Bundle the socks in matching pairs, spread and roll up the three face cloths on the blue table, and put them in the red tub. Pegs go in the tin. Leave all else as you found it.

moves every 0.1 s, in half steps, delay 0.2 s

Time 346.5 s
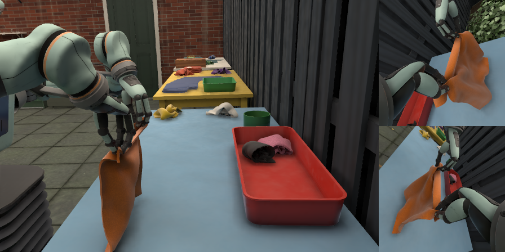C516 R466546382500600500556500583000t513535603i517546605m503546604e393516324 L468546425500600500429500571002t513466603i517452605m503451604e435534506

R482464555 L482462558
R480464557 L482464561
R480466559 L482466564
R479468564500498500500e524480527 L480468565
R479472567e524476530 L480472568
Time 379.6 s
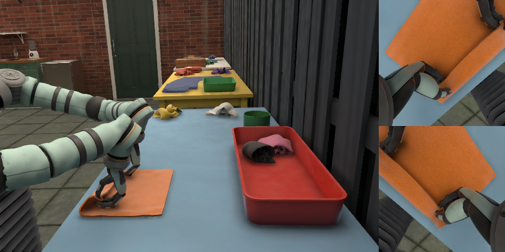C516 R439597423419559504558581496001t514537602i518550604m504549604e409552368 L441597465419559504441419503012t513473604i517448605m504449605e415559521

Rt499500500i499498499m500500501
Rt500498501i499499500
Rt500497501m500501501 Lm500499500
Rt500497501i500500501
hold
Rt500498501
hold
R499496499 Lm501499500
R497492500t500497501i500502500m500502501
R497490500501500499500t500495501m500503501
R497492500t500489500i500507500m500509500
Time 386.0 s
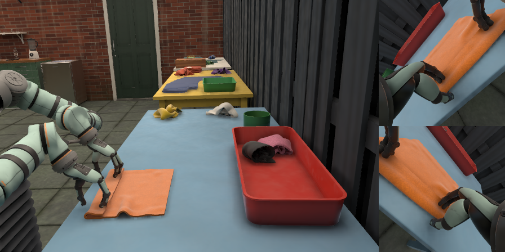C516 R435600422496600501600504496036t513515604i518563606m504564606e396564350 L434600464497600500400497505036t513485604i517436605m503436605e400576536

Li501501500m501501500
hold
R494500500500500500500i500501499 L496500499
R490500501 L493500499
R484500501500500497500m500499501 L489498500500500500500
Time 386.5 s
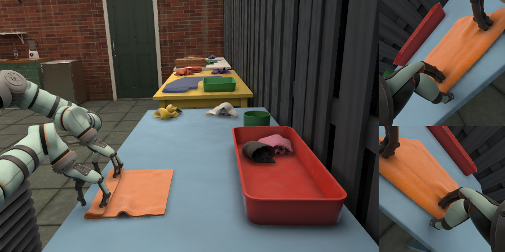C516 R435600422497600501600503496036t513515604i518564605m504564605e396564350 L434600464498600500400498505036t513485604i518436605m504436605e400577536

R479500501 L484500501500500497500
R476500501500500497500 L482500501
R473500501499502496500 L480500500500500497500i499501501m499500500
R476500501i500499501 L480502500
R479502501499500499500 L484502501
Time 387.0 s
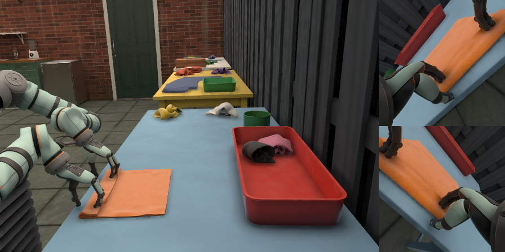C516 R430600423501600500600499495037t513515604i518565605m504564605e395566350 L430600464500600500400500505036t513485604i518436605m504436605e399578537

R483502503i500498501 L487500501500500500500
R487500501500500500500
L494502500i500502499
hold
Lm500501500
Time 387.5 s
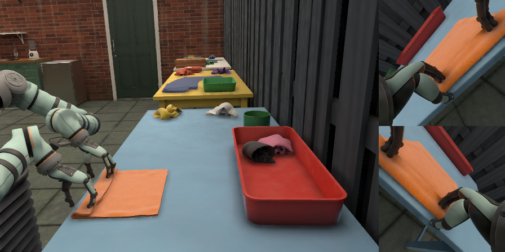C516 R427600423503600500600497495037t513515604i518564606m504564605e395567350 L428600464502600499400502505036t513485604i517436606m503436605e398578537

Ri500498499 L497500500
R496502501500500500500i500497499 L497500500500500500500
R492502500500500497500 L494500500501500496500m501501500
R487502501500500494500 L489502500501500493500
R482504501499500490500 L483502500500500489500
R479504501499500484500m499499500 L480504500499500484500i501501500m500501500
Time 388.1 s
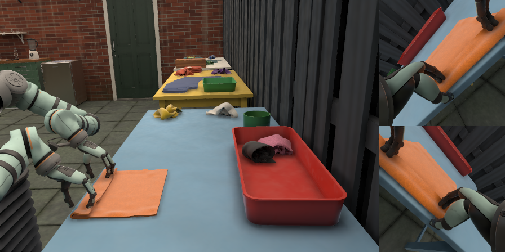C516 R427600423505600500600495495036t513515604i518563605m504564605e394567350 L428600464504600500400504505036t513485604i517437605m504436605e398579537

R476506501499498479500i500499500 L479506501499500479500
R473508501499498476500 L476506501500500475500
R476508501499500473500 L477506500501500473500
R479508501499500473500m500499499 L480508500500500472500
R479508501499500473500 L482508501499500473500
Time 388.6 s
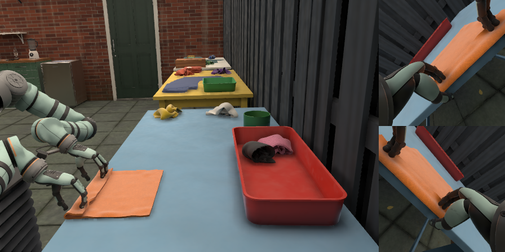C516 R422602423524597499597476496036t513515604i518563605m503564605e391573350 L423602465524597499403524505036t513485604i518436605m504436605e394583538

R482508501499500473500m501499499 L483508500499500473500i499501500
R484508501499500473500m501499500e492512503 L484508501499500473500m499502500
R486508500499500473500e493510504 L484508501499500473500
R486506500499500476500e489516503 L486506500499500476500
R487506501500500480500m500498500e483520503 L489504500500500480500i500502500
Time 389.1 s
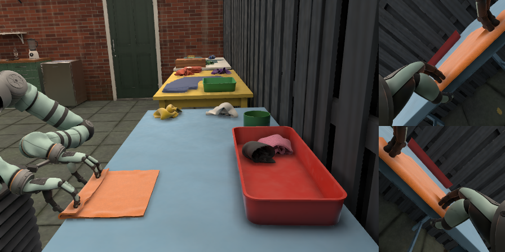C516 R418603423551586498586449496037t513515604i518564605m504564605e386580351 L420603465551586498414551504036t513485604i517436605m503436605e390586540

R492504500499500484500e487514501 L493504501500500486500
R494502500499500490500 L494502500500502492500m501503500
Rm500498500 L497500500500500494500
L499500501
R497500500500500500500 Lm500502499
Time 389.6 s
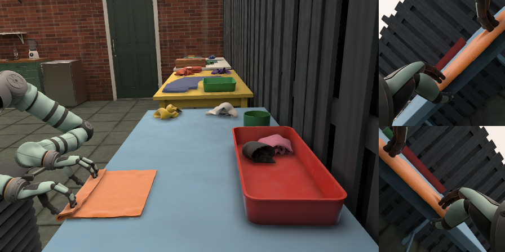C516 R417604423561579497579439496037t513515604i518564605m504564605e383583352 L418604465561579497421561504036t513485604i517436605m503436606e390586540

hold
Rm500498500
hold
Rt500503500i500496500m500496500 Lt500497500i500504500m500504500
R500498500t500505500i500495500m500495500 L500498500t500495500i500506500m500505500
R503498500m500495500 L503496500
R503498500t500504500i500495500m500494500 L504496499t500496500i500506500m500505500
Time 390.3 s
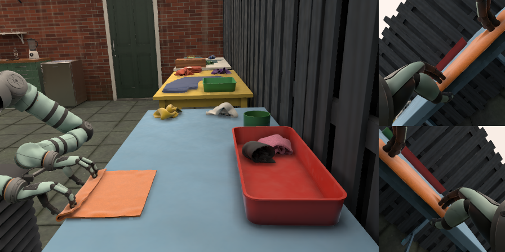C516 R417604423561579497579439496035t513516604i518563605m504563605e383583352 L418604465562579498422562504033t513484604i518438606m503438605e389587540

R503496500t500504500i500494500m500494500 L504498499t500496500i500507500m500505500
R504496499t500504500i500494500m500494500 L504496501t500496500i500507500m500505500
R504496499t500504500i500493499m500493499 L504496501t500496500i500508499m500506500
R503498500t500504500i500493499m500493499 L503498500t500496500i500508499m500506500
R503498500t500504500i500493499m500493499 L503498500t500496500i500508499m500506500
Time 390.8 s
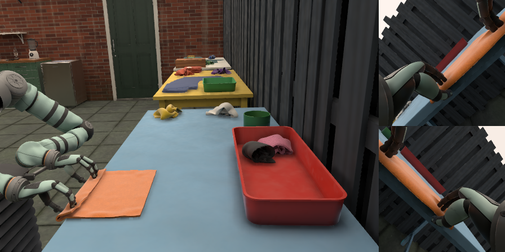C516 R418603423561579497579439496022t513523605i518557606m503557606e384582352 L420603465562579498422562504019t513477605i518446606m503445606e390586540

R503496500t500504500i500494500m500496500 L506496500t500495500i500507500m500506500
R504496499t500504500i500495500m500500499 L506496500t500495500i500507500m500506500
R504498499t500504500i500494500 Lt499495500i500507499m500506499
R503498500t500505500i500494500 L506498500t499495500i500508498m500507499
R506496500t500506499i500493499 L506498500t500494500i500504499m500507499
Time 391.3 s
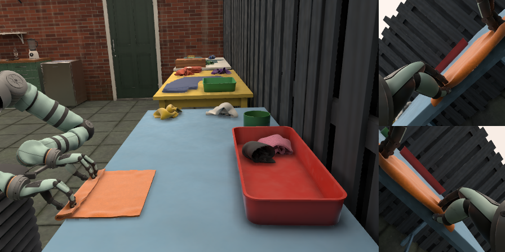C516 R419602423561579497579439496012t513527605i518551606m503553605e384582351 L421602465562579498422562504006t513471605i518454606m503452606e391586540

R506496500t500507499i500497499 L506498500t500493499m500506499
R504496499t500506498i499494498 Lt500495499m500503499e510488501
R504496499t501509497i499492497m500498499 Lt500491497i499506498m500503498
Rt501512496i499489496m500497499 Lt501487496i499509497m501505498
Rt501512496m500497499 L501500501t501484494i499511496m501505497
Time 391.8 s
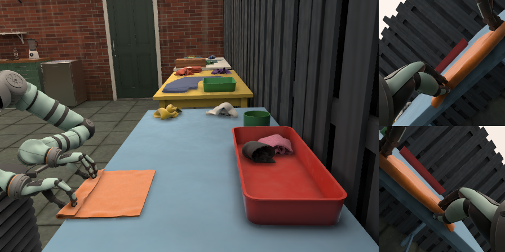C516 R420602423561579497579439496009t513529605i518549606m503554605e385581351 L421601465562579497421562504003t513471606i518455606m503456606e392584540

Lt501484495
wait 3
R500494500500500503500 L503496500500500506500
R501488501500500508500 L503490500501500510500
R501484501500500514500 L503486500500502514500
R503480500501500518500 L503482500501502518500
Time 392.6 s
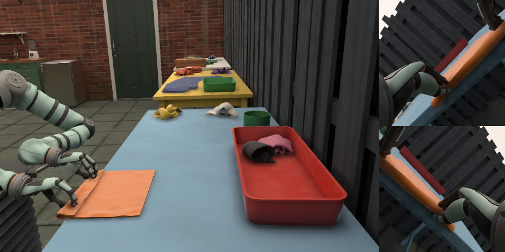C516 R420601423560580497580440496007t513531604i518548606m503552604e385581351 L422601465560580497420560504002t513470606i519456606m504456606e392584540

R504478499501500524500e508492500 L503480500501500524500
R507480499500500528500e511492503 L503480500500498528500
R508480500501500530500e509496506 L508480500501500530500e503504489
R508482500501500530500e509496508 L510482499501500530500e507502484
R511484500501500530500e511494508 L511484500501500530500e507504482
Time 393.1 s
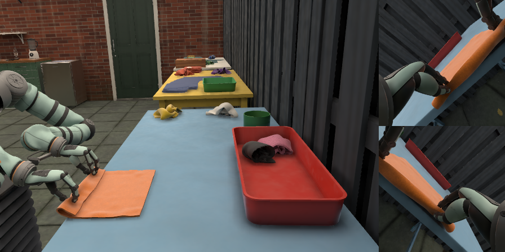C516 R421597423543590498590457496006t513531604i518548606m503552604e386580352 L422597465543590498410543504002t513470606i519456606m504456606e392585539

R513486499501500530500e514490508 L511486500501500530500e507506479
R513488499501500530500e517486508 L514488500501500530500e508502477
R513490499501500530500 L513490499501500530500e514496477
R511492500501500530500 L513492499503500531500m500505498e527476490
R513492501500500531500 L513494499503500531500e540454503
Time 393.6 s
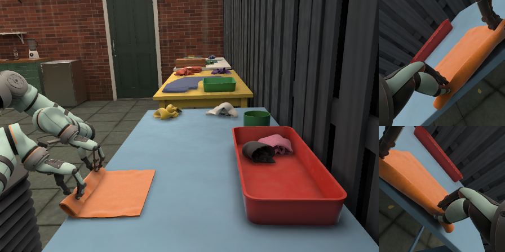C516 R424594423515599499599485495006t513531604i518548606m503552604e389578354 L425594465515599499401515505001t513470606i519457606m504456605e393587533

R514494500500500531500 L514494500501500530500e541444510
R516496499501500530500 L514494500501500530500e538446510
R516494499501500530500 L516494499500500531500e533448507
R516494499501500530500 L516494499500500531500e527454504
R514496500503500531500 L514496500501500530500
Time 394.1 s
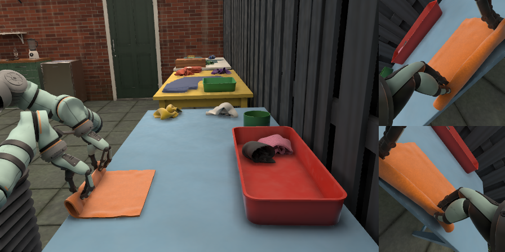C516 R427593423485599500599514495006t513531604i518548606m503552604e395571355 L429594464485599502401485505001t513471606i518457606m503456605e403575533

R514498500503500531500 L517498500501500530500
R518496499501500530500 L518496499501500530500
R518496499501500530500e514490520 L516496499501500530500
R517500500503500528500 L516500499500500531500
R517504500503500528500 L517504500501500530500
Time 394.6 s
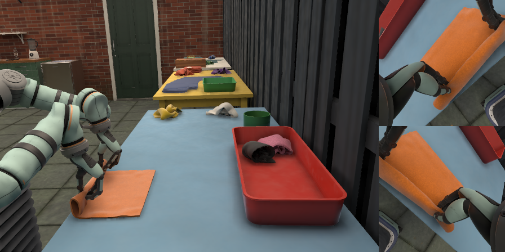C516 R432593423457590502590543496006t513531604i518548606m503552604e400565358 L433593464457590503410457504001t513471606i518458606m503457605e409565532

R518508499501500530500 L520508500501500530500
R518508499500500528500 L520510500500500528500
R516510499500500525500 L517510500501500524500m500505498e508502469
R513508499500500520500 L511508500501500518500
R508504500501500513500 L507504499500500514500
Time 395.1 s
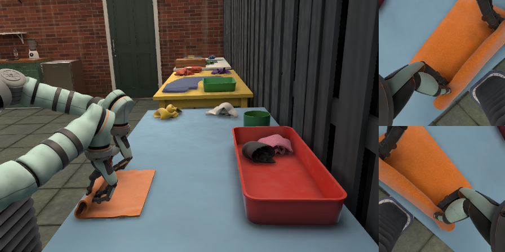C516 R436594423433574503574567497006t513531604i518548606m503552604e404561364 L438595464432573504427432504001t513471606i518458606m503457605e413561526

R506502500501502510500 L506502500501500510500
L500500500500500506500
hold
L499496501t501482494
hold
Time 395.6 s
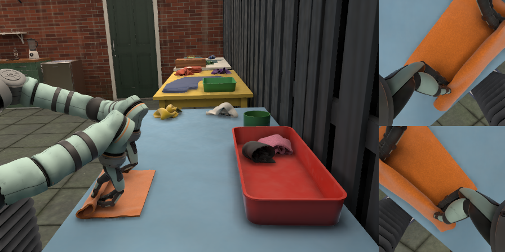C516 R439596422423564504564577497006t513531604i518548606m503552604e406560367 L440597464423564504436423503001t513471606i518458605m503458605e414560522

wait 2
L500498500
R497498500500498500500 L501498499
R499498499 L504496499501498499500
Re504490501 L506496500
L506496500
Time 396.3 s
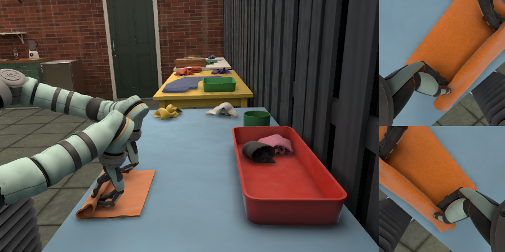C516 R439596422424564504564577497006t513531604i518548606m503552604e406560367 L441597464423564504436423503001t513471606i518458605m503458605e414561521

L506496500
L506496500
L503496500499500499500
R499496499
hold
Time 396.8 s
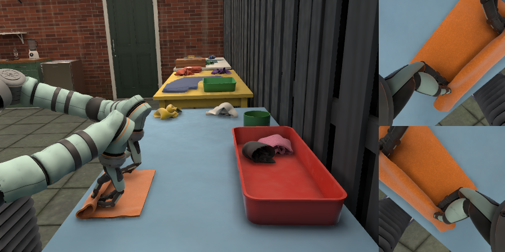C516 R439596422423564503564577497006t513531604i518548606m503552604e407559367 L443596464423564504436423502001t513471606i518458605m503458605e414560520

hold
hold
R499494501499500499500t501509497i499492497 L499494501501500499500t501484494i499507497m501503498
R499492501500500497500t500504499i499497499m500500501 L499492501500500497500t500488496i499503498m501501499
R497494500500500497500t500494500i500506499m500504501 L497494500500500497500t500498498i499493500m500493500
R497496500500500497500t500491500i500508499m500505501 L497496500500500497500t500506499i499486500m500487500
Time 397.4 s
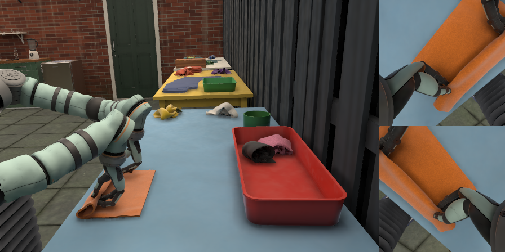C516 R439596422424565503565576497006t513531604i518548606m503552604e407558367 L443596464424565504435424502001t513471606i518458605m503457605e414560520

R497496500500500497500t500491500i500508499 L497496500500502497500t500507499i499486500m500487500
R497496500500502497500i500505500 Li500491500m500492500
Rt500498500 Lt500503500i500498500m500498500
hold
hold
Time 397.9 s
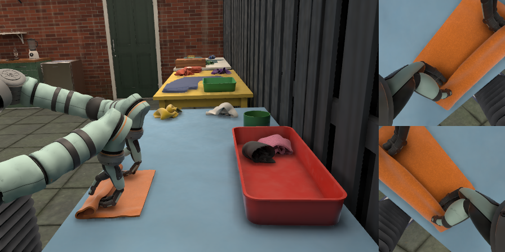C516 R439596422426567504567575496022t513522604i518557605m503556605e406558366 L443596464425567504434425503021t513477604i517443605m503443605e414560521

Lt500499500
Ri500499500
hold
L500496500500500497500
R501496501500498497500 L503494500
R506494500 L504492501500500497500
R513492499499500496500 L508490500499500496500
R518490499499500493500 L513490499499498493500
R518490499500500492500 L514490500499500493500
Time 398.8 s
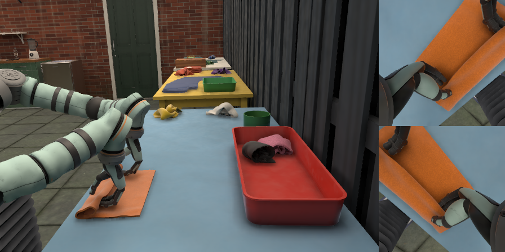C516 R440595422426568503567574497022t513522604i518556605m503557605e407558367 L444595464426568504432426503020t513477605i517444605m503444605e414560521

R517490500 L514490500499500493500
R514490500500500494500 L511490500500500494500
R510492499 L508492500501500496500
hold
R500496500
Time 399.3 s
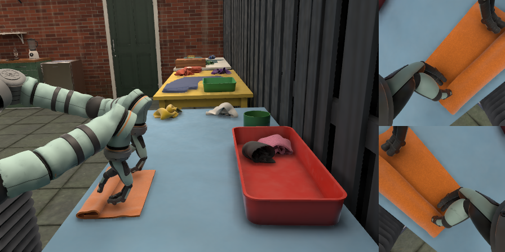C516 R446594422430571503571570497022t513522604i518556605m503557605e408557368 L449594463430572503428430504020t513477605i517444605m503444605e415559519

hold
hold
R494496500500500497500t500497500i500504500m500504500 L496494501499500496500t500503500i500497500m500497500
R493494501500500492500t500491500i500509500m500509500 L493494501499500493500t500509500i500492500m500492500e496512501
R492494500500500489500t500486500i500514500m500514500 L490494501500500492500t500514500i500487500m500487500e494514503
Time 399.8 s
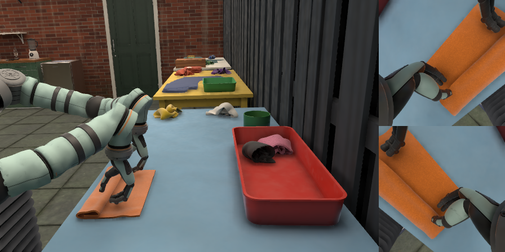C516 R447593422431572503572569497022t513522604i518556605m503557605e408557369 L449593463431573503427431503020t513477605i517444605m503444605e415559519

R492492500499500487500t500483500i500517500m500516500 L487492499500500489500t500517500i500484500m500484500
R489492500499500484500t500482500i500518500m500517500 L486492500499500484500t500518500i500482500m500483500
R487492501500500480500m500512500e489520489 L484492501499500482500t500514500i500486500m500486500
R487492501500500480500 L484492501500500480500
R487494499500500480500 L484494501500500480500
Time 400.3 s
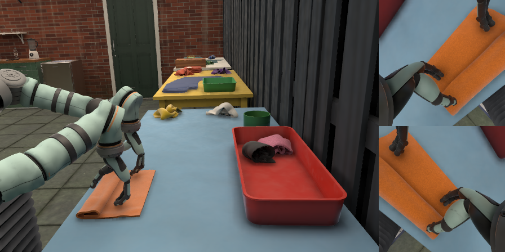C516 R445593422441581502580559496066t513500605i518579605m503578605e406558365 L447593463440580503420440504062t513498605i517423606m503423605e413561522

R487496499500500480500 L486496500499500482500
R486498500499500482500 L486496500497500480500t500501500
R484498501497500480500 L486498500499500479500
R484498501499500479500 L484500501500500480500e486526506
R487500501500500480500 L484500501500500480500
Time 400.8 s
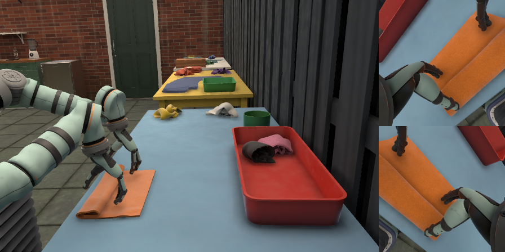C516 R442593422458591502590543496074t513496604i518582605m503582605e403563361 L444592464458591501410458505074t513504605i518418606m503417605e410565528

R487502501500500480500 L486502500500500480500
R486502500500500480500e484526496 L487502501500500480500
R486502500500500480500e482528496 L486502500500500480500
R484504501499500479500e483524497 L486504500499500479500
R484506501497500480500e482522496 L486506500497500480500
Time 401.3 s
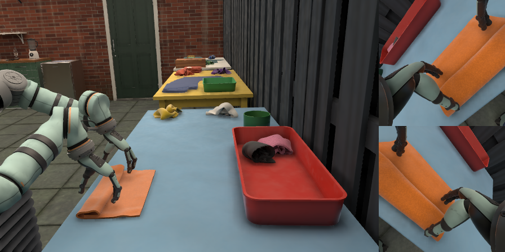C516 R440594422476597502597524496074t513496604i518582605m503582605e399568358 L442594464476597501403476505074t513504605i517418606m503417605e407571530

R484508501497500480500e482524496 L484508501499500482500
R486510500500500480500 L486510500500500480500
R489512500500500483500 L489512500500500483500
R492512500499500487500 L492512500500500486500
R496512501500500492500 L494512500500500492500
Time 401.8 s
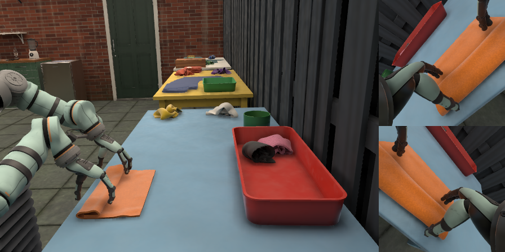C516 R437597422495600501600505495074t513496604i518582605m503582605e393574356 L439597464495600500400495505074t513504605i517418606m503417605e401578533

R496510501500500494500 L497508500500500494500
R497506500 L497506500
R497504500500500497500 L497504500500500497500
hold
L497498500
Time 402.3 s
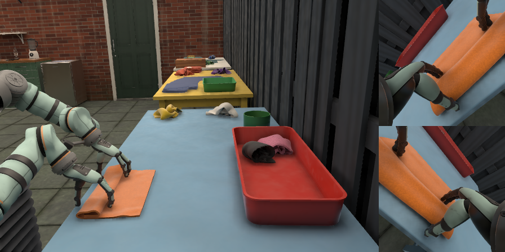C516 R436600422502600500600498495074t513496604i518582605m503582605e390578355 L438600464501600500400502505074t513504605i517418606m503417605e398581534

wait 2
R497496500t500503500i500496500m500497500 L496496501t500498500i500502500m500503500
R494496500t500509500i500491500m500492500 L494496500t500493500i500508500m500509500
R493496501t500512500i500487500m500488500 L493498499t500489500i500511500m500512500
R493498501t500512500i500487500m500488500 L492498500t500490500i500511500m500512500
R493498501t500512500i500488500m500488500 L493496501t500490500i500511500m500512500
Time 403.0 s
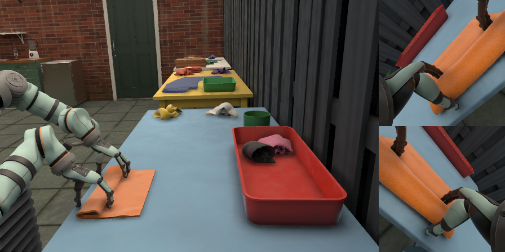C516 R436600422502600500600498495066t513500605i518578605m503579605e390578355 L438600464502600500400502505068t513502605i517421606m503421605e397581534

R493496501t500511500i500495500m500490500 L493496501t500491500i500511500m500510500
R492496500t500503500i500495500m500495500 L493498501t500491500i500505500m500505500
Rt500503500m500497500 L493498499t500500499m500501500
R494498500t500501500i500499500 L493498499t500497499i500505499m500503499
R493498501t500506499i500497499m500497499 L492498500t500493498i500509498m500505499
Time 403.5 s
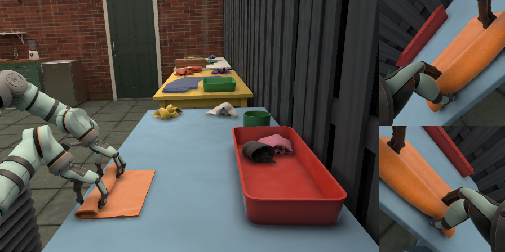C516 R434600423503600500600497495035t513516605i518564605m503562605e389579355 L437600464502600500400502505037t513487605i517437606m503438605e397582534

R493498501t500510498i500494499m500495499 L493496501t500490498i500509498m500506499
R492496500t501510498i500493499 L494496500t501491499i500507499m500505500
Rm500496500 L494498500t501493500i500505500m500504500
R494498500t500502500 L492498500t500497500i500503500
R494498500t500499500 Lm500503500
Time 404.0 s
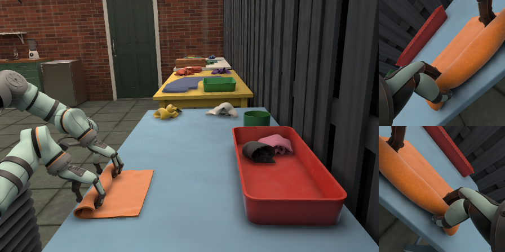C516 R433600423502600500600498495021t513524603i518557604m503558605e389579355 L435600464502600499400502505021t513478603i517446604m503443604e396582534

R493496501t499498501i500500501m500499500 L494498500t499501500i500501500
L494498500t499502501i500500501
Rt499498501i500501501
Rm500499500 L497496500
Lm500501500
